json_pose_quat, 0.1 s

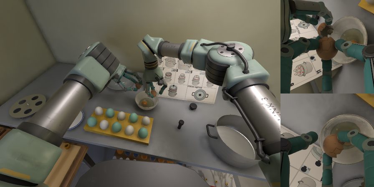R 580 -39 121, -6 -19 -98, 13 97 -20, 39, tips 0 -26 147, 25 14 147, -24 15 147. L 595 55 150, -16 -85 -51, -81 41 -43, 31, tips 0 23 146, 21 -11 146, -21 -12 146. Base. Head 4 44. Camera 110 6 566, 71 5 -70, 7 -100 0
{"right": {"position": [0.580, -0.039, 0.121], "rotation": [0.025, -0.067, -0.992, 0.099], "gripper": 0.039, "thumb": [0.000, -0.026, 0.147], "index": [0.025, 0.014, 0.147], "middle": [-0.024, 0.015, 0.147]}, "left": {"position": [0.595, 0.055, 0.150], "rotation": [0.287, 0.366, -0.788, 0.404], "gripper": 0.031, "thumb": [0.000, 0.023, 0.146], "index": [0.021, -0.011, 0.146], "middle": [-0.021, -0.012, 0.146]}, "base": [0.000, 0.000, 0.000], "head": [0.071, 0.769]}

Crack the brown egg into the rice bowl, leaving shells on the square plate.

{"right": {"position": [0.580, -0.036, 0.124], "rotation": [0.030, -0.067, -0.985, 0.157], "gripper": 0.024, "thumb": [0.000, -0.026, 0.146], "index": [-0.016, 0.007, 0.125], "middle": [0.016, 0.007, 0.125]}, "left": {"position": [0.595, 0.057, 0.154], "rotation": [0.279, 0.368, -0.794, 0.394], "gripper": 0.017, "thumb": [0.000, 0.016, 0.143], "index": [0.011, -0.006, 0.141], "middle": [-0.011, -0.007, 0.141]}}
